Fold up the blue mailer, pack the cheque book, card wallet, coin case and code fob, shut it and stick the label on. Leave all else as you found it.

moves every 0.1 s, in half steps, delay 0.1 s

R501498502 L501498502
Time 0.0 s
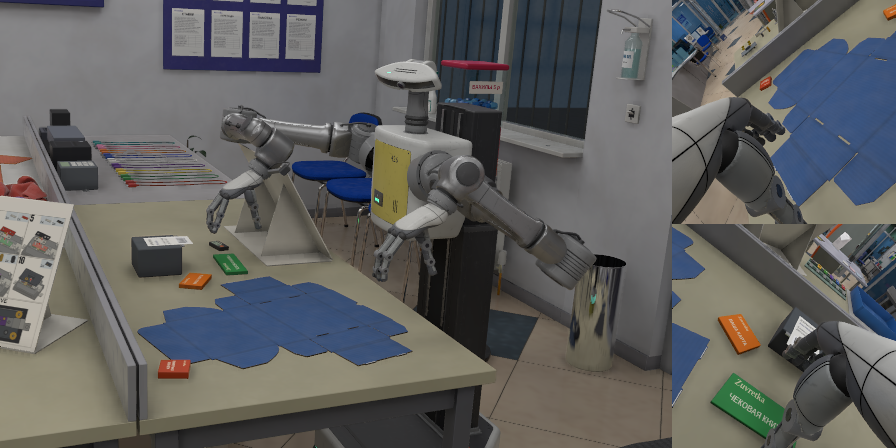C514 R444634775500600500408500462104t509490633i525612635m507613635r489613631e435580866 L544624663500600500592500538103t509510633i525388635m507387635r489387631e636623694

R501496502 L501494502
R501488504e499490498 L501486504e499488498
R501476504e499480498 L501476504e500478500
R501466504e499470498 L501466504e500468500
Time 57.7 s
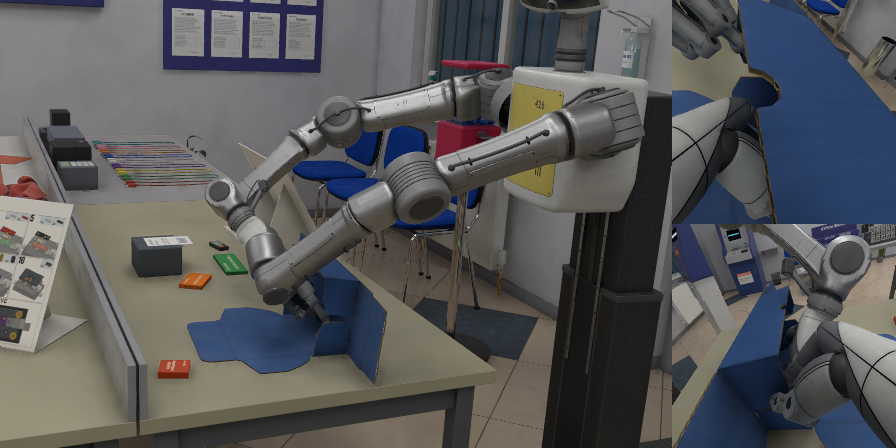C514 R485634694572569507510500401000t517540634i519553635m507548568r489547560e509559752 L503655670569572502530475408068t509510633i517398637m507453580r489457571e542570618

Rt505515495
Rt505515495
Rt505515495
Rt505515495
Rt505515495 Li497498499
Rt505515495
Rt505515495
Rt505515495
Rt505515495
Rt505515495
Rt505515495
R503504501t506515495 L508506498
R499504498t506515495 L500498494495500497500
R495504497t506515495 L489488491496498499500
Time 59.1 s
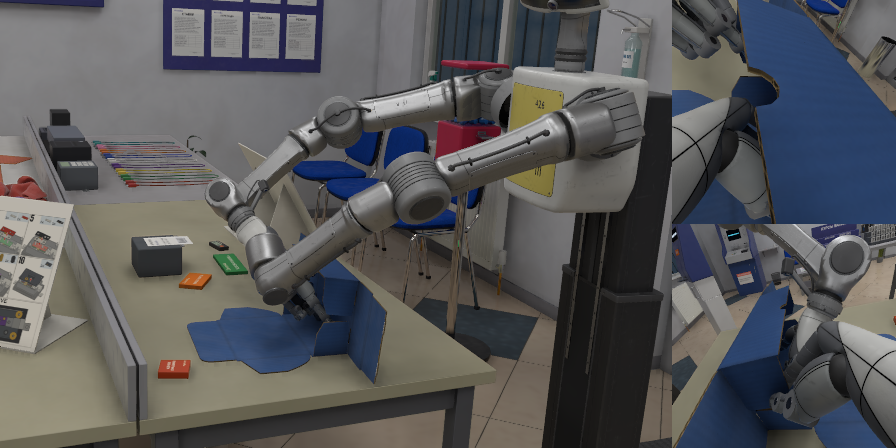C514 R485634694572569507510500401000t517540634i520553635m507548568r489547560e509560752 L503655670569572502530474408069t509510633i517397636m507453580r489457571e542570618

R495502497t506515495 L472476486499496503500i498500500
R497502499t506515495i502482492 L463470484504494505500i501497500
Rt506515495 L468478485504496507500i502494499
R506500500t506515495 L475488487504498507500i502494499
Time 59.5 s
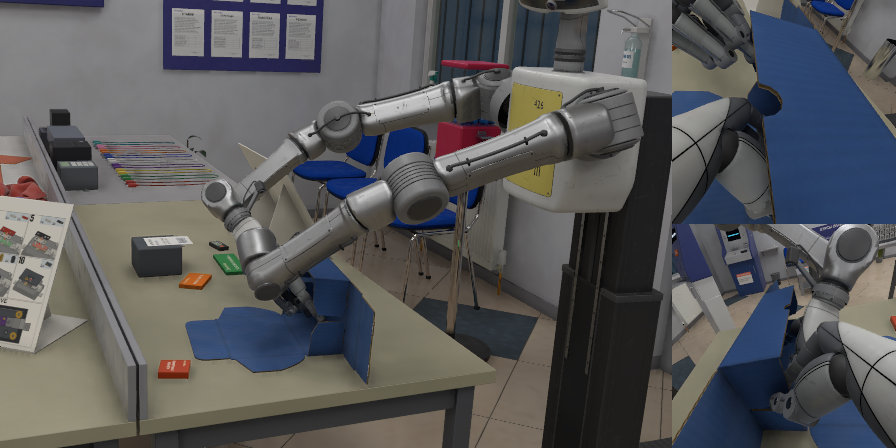C514 R483635693572569507510500400000t517540634i519553635m507548568r489547560e509562749 L496651667568573505533476409070t509510633i514395636m507453580r489457571e542571619

Rt506515495 L479492486504496507500i501496499e511542534
Rt506515495 L481492487504496507500e509532529
Rt506515495 L489490491502498508500
Rt506515495 L499490498
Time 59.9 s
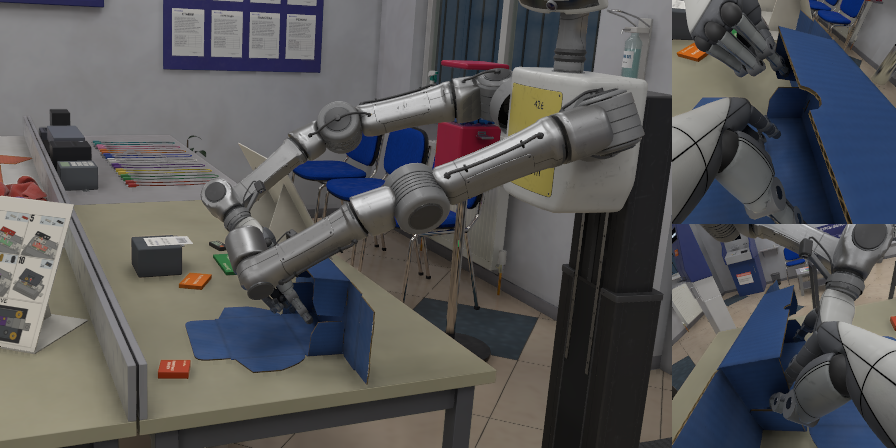C514 R483635693572569507510500401000t517539634i519553635m507548568r489547560e509562749 L489650664564576509536480409073t509510633i516389634m507453580r489457571e544577625

Rt506515495 L508494498501500502500
Rt506515495 L510496499
Rt506515495
Rt506515495
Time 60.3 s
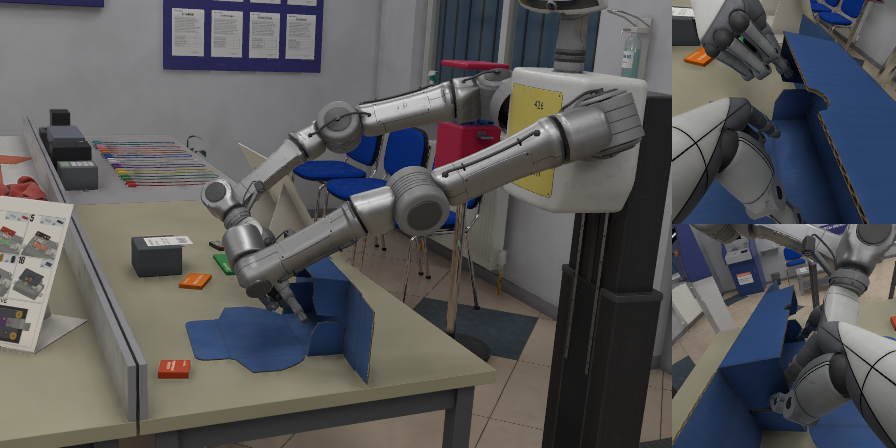C514 R483635693572569507510500401000t517539634i519553635m507548568r489547560e509562749 L488649664562578510537482409073t509510633i516388634m507453580r489457571e544578626

Rt506515495
Rt506515495 L510496497
R507502502t506515495 L498488488502492506500e486456463
R507504502501500502500t506515495 L482472483504484513500e482424430
R509504501t507515495 L472456479504482520500e491434425
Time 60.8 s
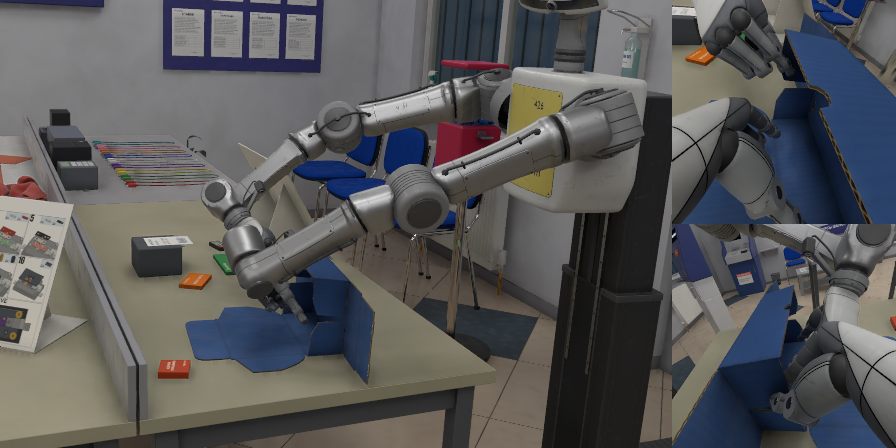C514 R483635693572569507510500401000t517539634i519553635m507548568r489547560e509562749 L487649663561578511539483410073t509510633i516388634m507453580r489457571e543573623

Rt507515495 L470456480505478522500e503450425
Rt507515495 L471452482505472522500e508448422
Rt507515495 L474446485504468520500e515448422
Rt507515495 L479444486503466516500e518450431
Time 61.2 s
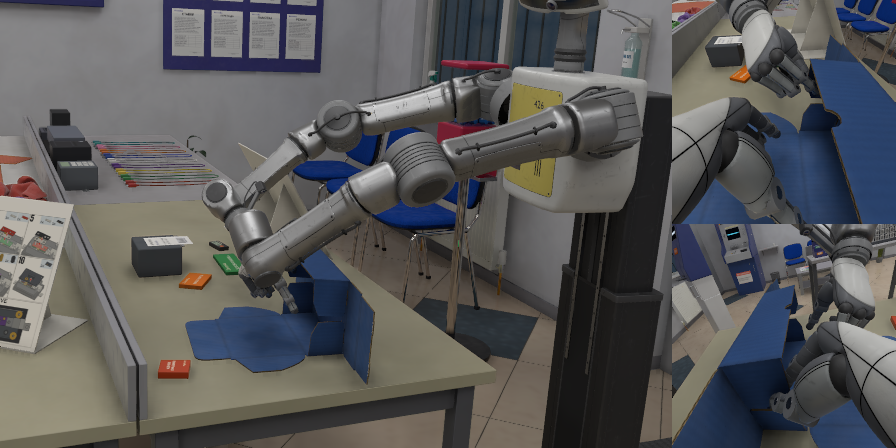C514 R483635693572569507510500400000t517539634i519553635m507548568r489547560e509561750 L479640660546586523555492417073t509510633i516388634m507453580r489457571e542557604

Rt507515495 L488442489501464510500
Rt507515495 L494438494502462506500
Rt507515495 L499436496501462504500
Rt507515495 L501438497501464502500
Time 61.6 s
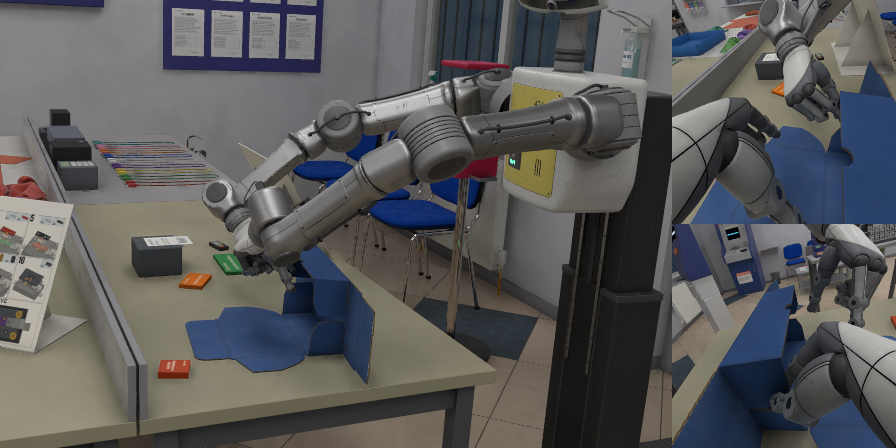C514 R483635693572569507510500400000t517539634i519553635m507548568r489547560e509561750 L475627658531589534576499435073t509510633i516388634m507453580r489457571e546544589

Rt507515495 L506442498501464502500
Rt507515495 L511448503500464500500
Rt507515495 L520458508497464499500
Rt507515495 L528470514496464499500
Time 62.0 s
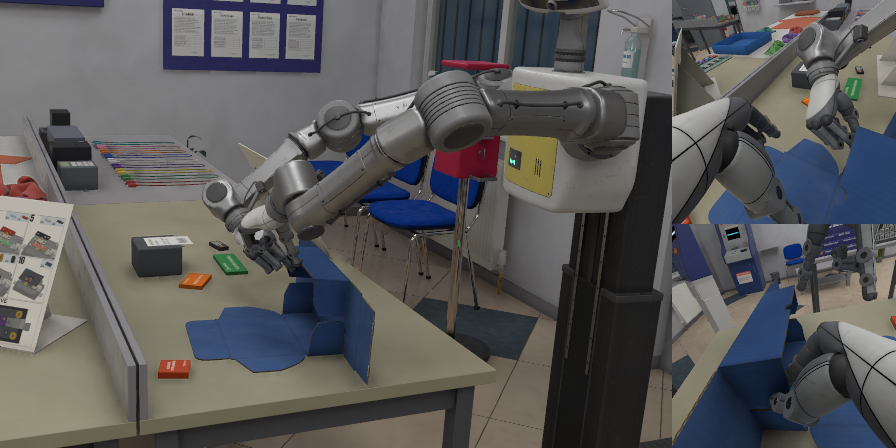C514 R483635693572569507510500400000t517539634i519553635m507548568r489547560e509562750 L475615658519589541591500459073t509510633i516388634m507453580r489457571e551529582

Rt507515495 L538482519494464502500
Rt507515495 L543492524494464502500e499448521
Rt507515495 L548498526494464500500e495464523
Rt507515495 L551502528491464499500e492480521
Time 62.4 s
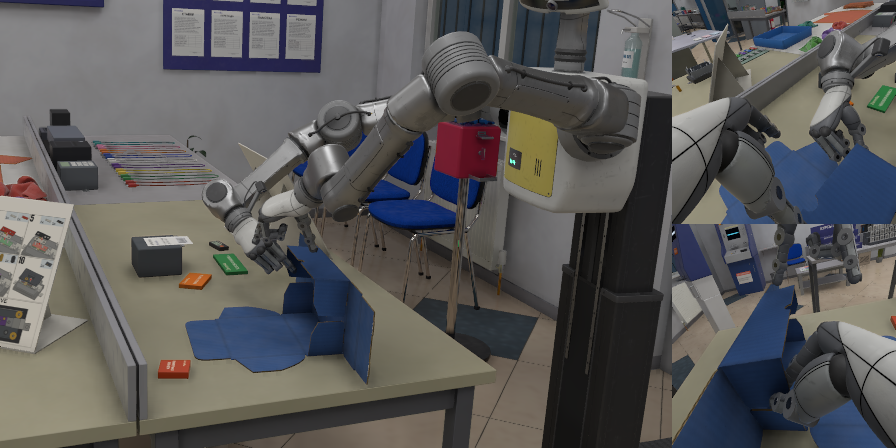C514 R483635693572569507510500400000t517539634i519553635m507548568r489547560e509562750 L482611662507590542599500485073t509510633i516388634m507453580r489457571e552515584

Rt507515495 L552502530491464499500e488498521
Rt507515495 L552504532492464501500e485516518
Rt507515495 L552508530492464501500e481530519
Rt507515495 L549512528492464501500e477546520
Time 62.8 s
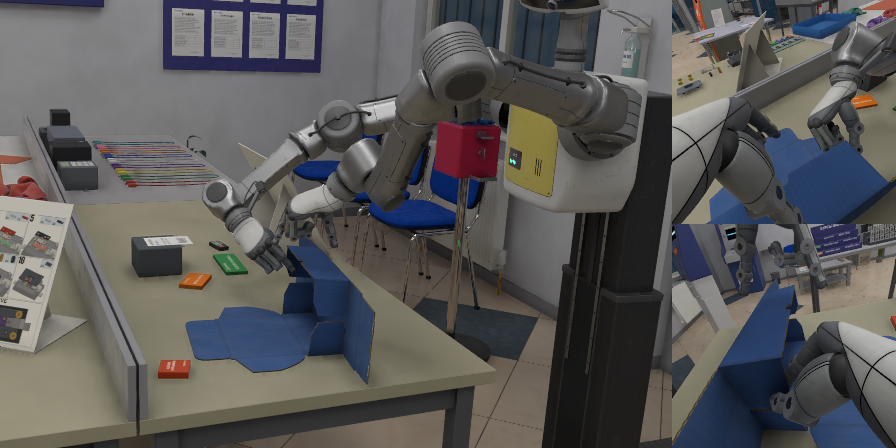C514 R483635693572570507510500400000t517539634i519553635m507548568r489547560e509562750 L492611668496593538599499513073t509510633i516388634m507453580r489457571e551513587

Rt507515495 L535520523494476500500e482558508
Rt507515495 L516526512497490499500e491562497
Rt507515495 L503520503e498546492
Rt507515495 Le500520494
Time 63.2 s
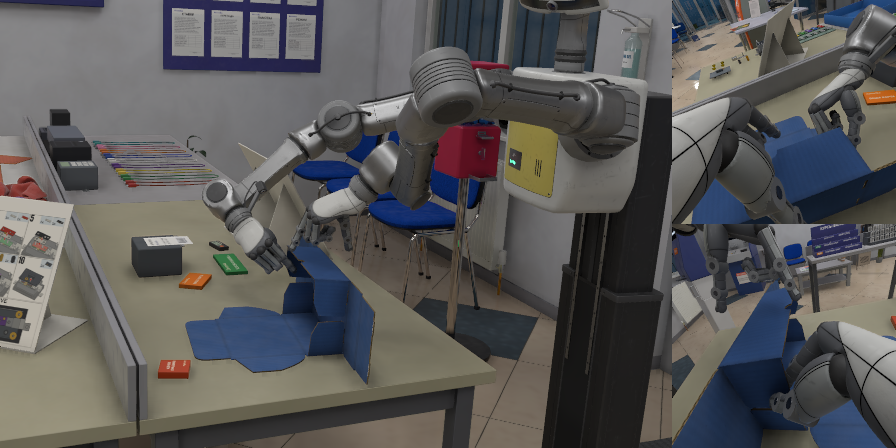C514 R483635693572570507510500400000t517539634i519553635m507548568r489547560e509562750 L499615672490594532595500531073t509510633i516388634m507453580r489457571e548524589

Rt507515495
Rt507515495
Rt507515495
Rt507515495
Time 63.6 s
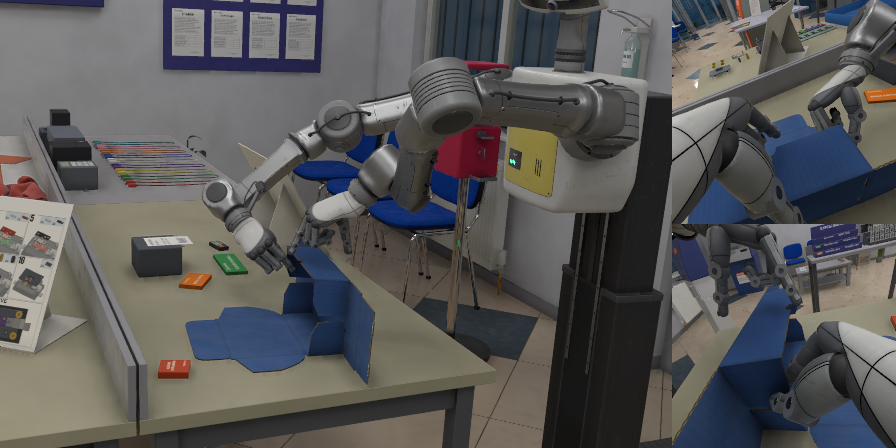C514 R483635693572570507510500400000t517539634i519553635m507548568r489547560e509562750 L499616672490594533595500531073t509510633i516388634m507453580r489457571e548526588

Rt507515495
Rt508515495
Rt508515495
Rt508515495 L503500501
Rt508515495
Rt508515495
Rt508515495 L498504501t501495501i500503501
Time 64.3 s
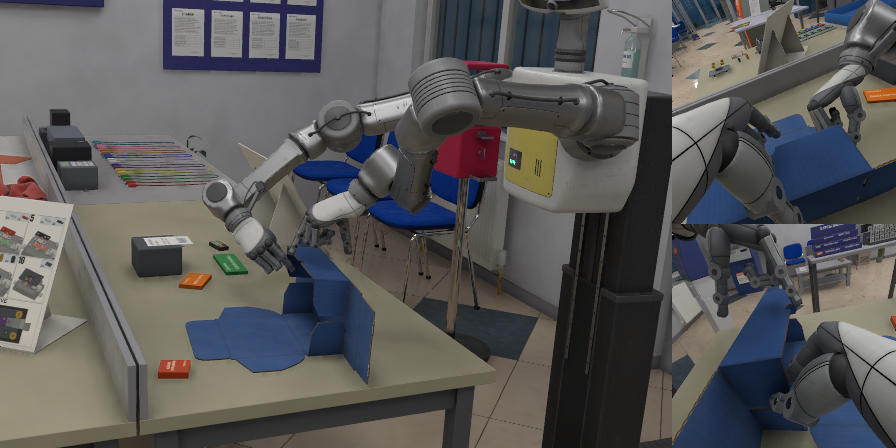C514 R483635693572570507510500400000t517539634i519553635m507548568r489547560e509562750 L499616672490594533595499531073t509510633i516388634m507453580r489457571e547526588

Rt508515495 L494516500499504503500t501491501i500506501
Rt508515495i503481492 L491528499499506504500t502489501i500509501
Rt508515495 L495534497t502489500i500510500e497532499
Rt508515495i503482492 L502532499t502490500i500510500e496526501
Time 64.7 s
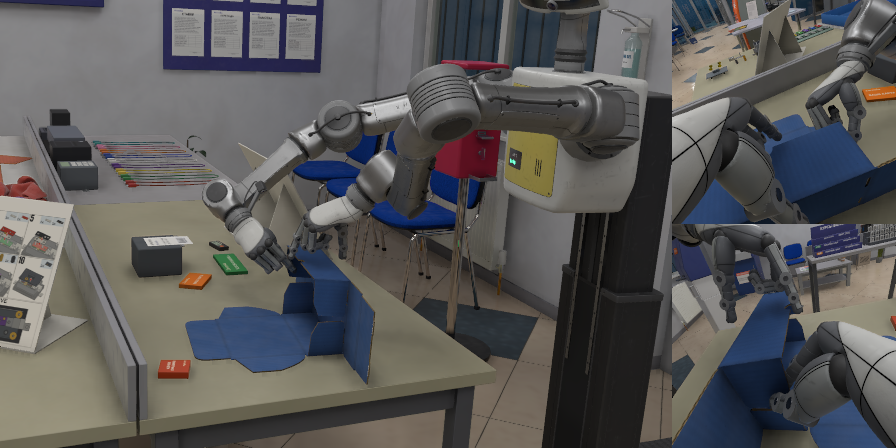C514 R483635693571570507510500400000t517539634i519553635m507548568r489547560e509562750 L497620672489594532596501529062t510502634i516395636m507453580r489457571e547530588

Rt508516495 Lt502490500i500502500
Rt508516495 L504504501t500499500i500503501
Rt508516495 Lt500488500i501514501m500500498r500500498
Rt508516495 Lt501473497i502532498m500500496r500500497
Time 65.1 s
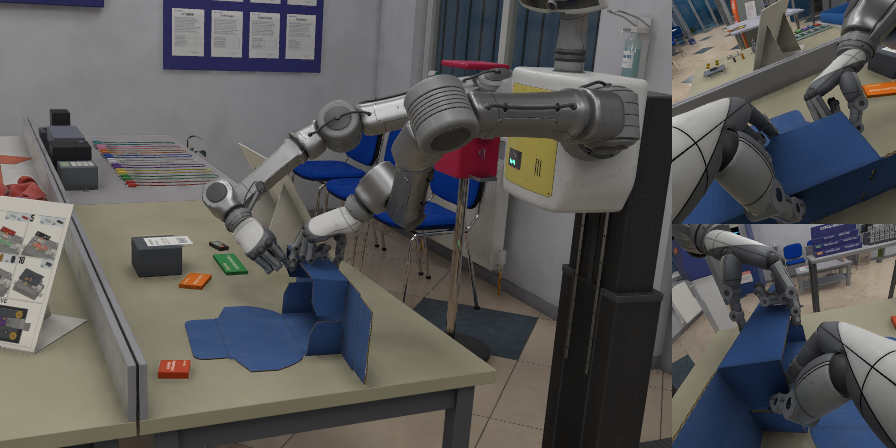C514 R483635693571570507510500401000t517539634i518552635m507548568r489547560e509562750 L497624672489594533596501528048t512491634i516401636m507453580r489457571e547533588

Rt508516495 Lt503457491i504546492r500500497
Rt508516495 Lt503458491i503540493m500500497r500500497
Rt508516495 Lt504455488i503540490m500500497r500500497
Rt508516495 Lt503460491i502533493m500500497r500500497
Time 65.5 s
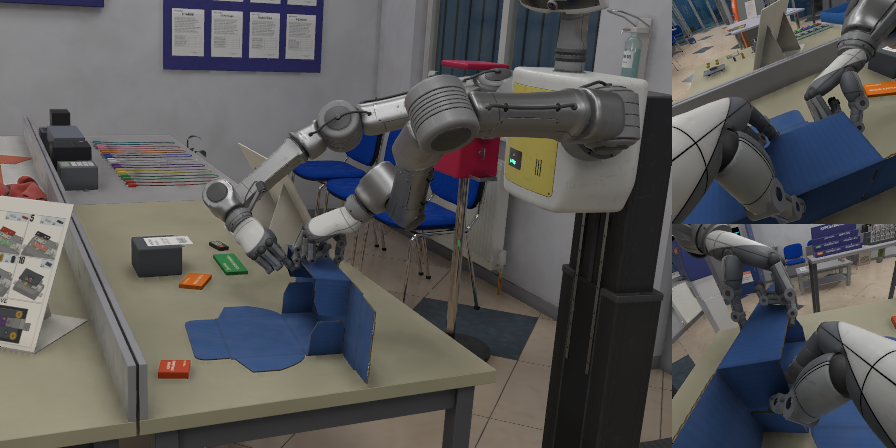C514 R483635693572569507510500401000t517539634i518552635m507548568r489547560e509561750 L497624672489594533596501528041t512490634i517411635m507453576r489457568e547533588

Rt508516494 Lt502466493i502526496m500500497r500499497
Rt508516495 Lt502473496i502515499m500500497r500499497
Rt507516495 Lt501480498i501508500m500500497r500499497
Rt507516495 Lt501486499i501504501m500500497r500499497
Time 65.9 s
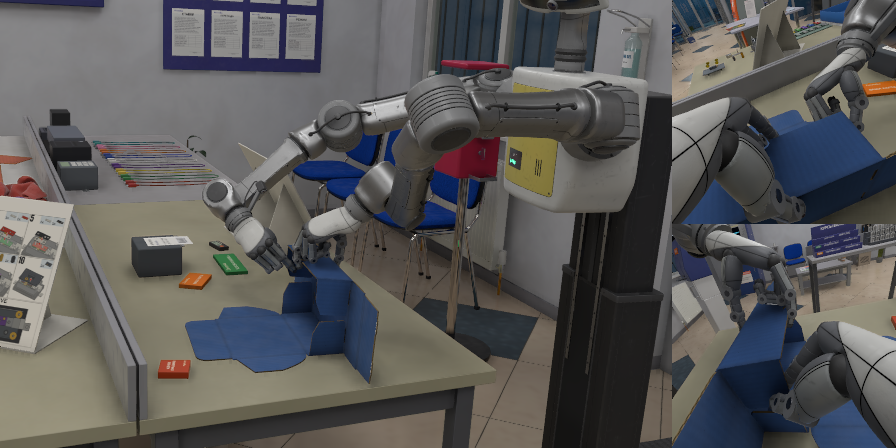C514 R483635693572570507510500401000t517539634i518552635m507548568r489547560e509561750 L497624672490594533596501528042t512491634i516413634m507453572r489456564e547533588

Rt507516495 L502498499499502503500t501489500i501503501m500500497
Rt507516495 Lt500491500m500499497r500499499
Rt507516495 Lt501486499i501510500r500499500
Rt507516494 Lt501477498i501519499m500499500
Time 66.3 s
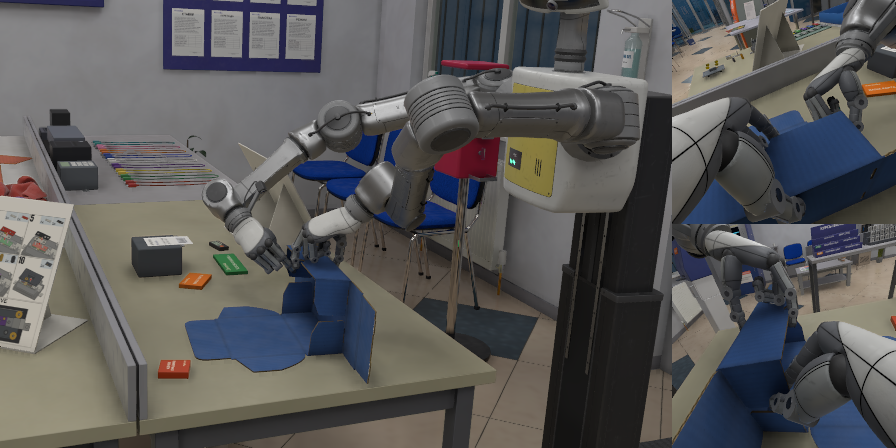C514 R483635693571570507510500401000t517539634i518552635m507548568r489547560e509562750 L497624672489594532596501528044t512490634i516407635m507452569r489455561e547533588

R508502499t507516494 L505498496t502466494i502531496
R517502493500502500500t507516495 L511498490t502466494
R525502488t507516495 L520498483t502470495i502526497
R527502485501502502500t507516495 L523496480501502502500t502474496i502520498m500500499r500499499
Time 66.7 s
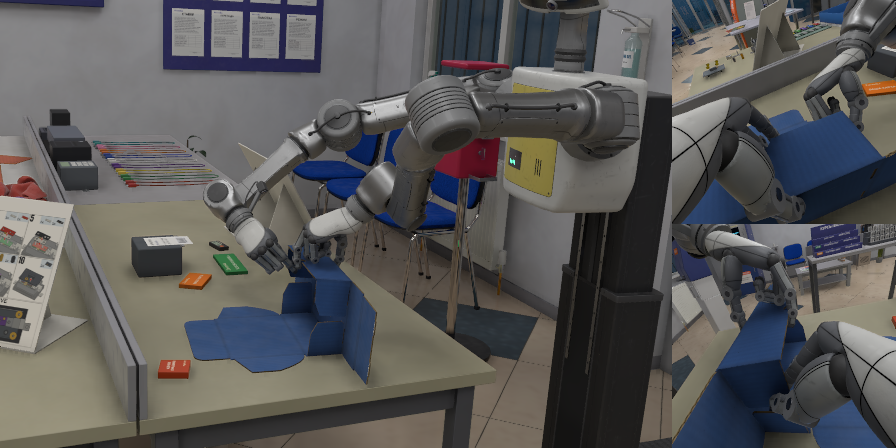C514 R484635693572569507509500400000t517539634i518552635m507548568r489547560e509561751 L498624671489594532596501528042t512489634i516411635m507451568r489454561e547533587

R525500486t507516495 L518496484t501478497i501515499
R517502493500502500500t507516495 L511496490500502500500t500482498i500510500
Rt507516495 Lt501484499i500508501
Rt507516495 Lt501486499i500507501
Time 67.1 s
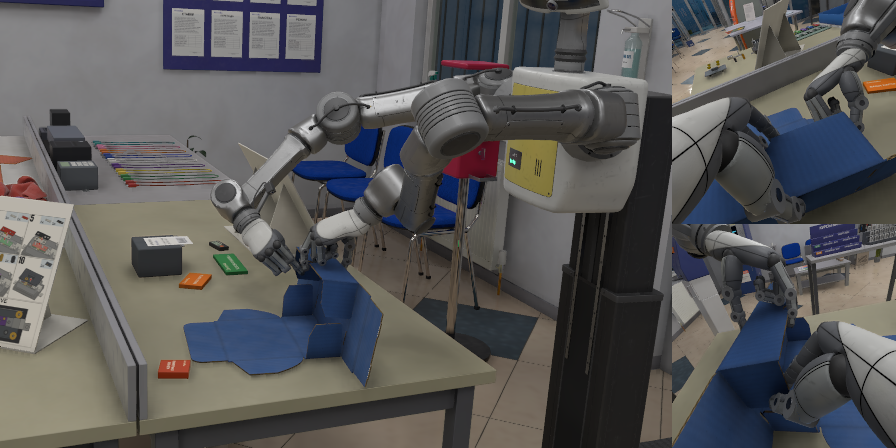C514 R488635690571570506508500400000t517539634i518552635m507548568r489547560e508557753 L502624668489594533596502527042t512490634i517412635m507451568r489453560e550534584

Rt507516495 Lt500485499i500509500
Rt507516495 Lt501478498i501516499
Rt507516495 Lt502471495i502524497
Rt507516495 Lt502471496i502522498
Rt507516494 Lt501476497i501518499
Rt507516494 Lt501480498i500514500
Rt507516495 Lt501482498i500511500
Rt507516495 Lt501484499i500511500
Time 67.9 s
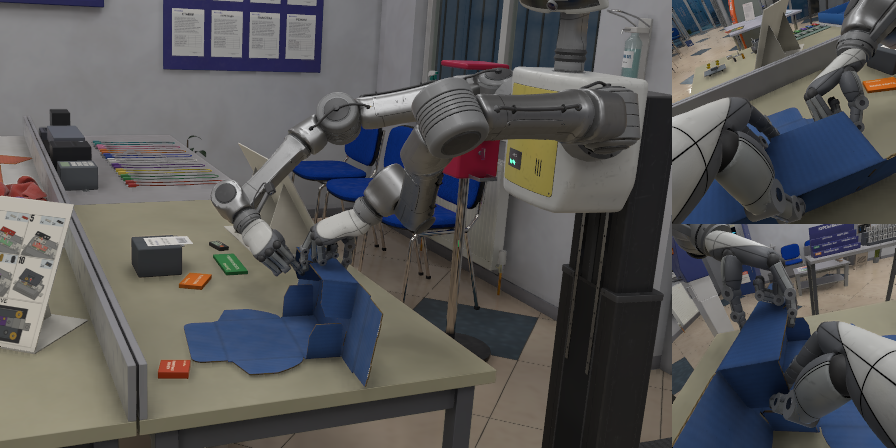C514 R488635690572570506508500400000t517539634i518552635m507548568r489547560e508557753 L502624668489594533596502526042t512490634i517410635m507451568r489453560e550534583

Rt506514496i503486494 Lt501479497i500514499
Rt503506499i501494498 Lt503465494i502528496m500500501r500501501
Rt500500499i500501500 Lt505452487i504541490
Rt500499500 Lt505453487i504539491
Lt505456489i503535492
Rt500500499i500502501 Lt504459491i501529495m500500499r500499499
Rt500499499i499504501 Lt504463492i500525496
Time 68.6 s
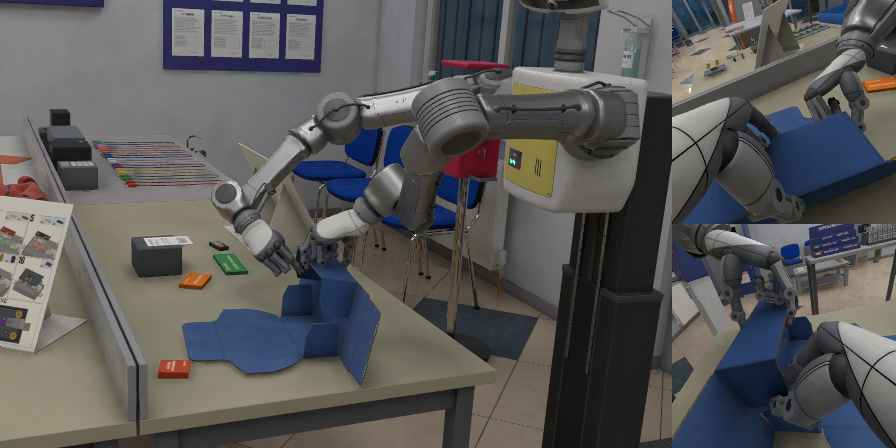C514 R488635690571570506508500400000t516536634i519552634m507548568r489547560e508557753 L502624668490594533596501526040t512489634i519415634m507451568r489454561e550534583

Rt499495499i498510501m500499502r500499502 Lt503468494i500520498
Rt498490500i497518499m500499506r500497506 Lt503473495i500515499
Rt498488500i497523500m500498508r500497507 L504498499t503476497i500512500
Rt498489501i499517500m500500508r500498507 Lt503478497i500511500
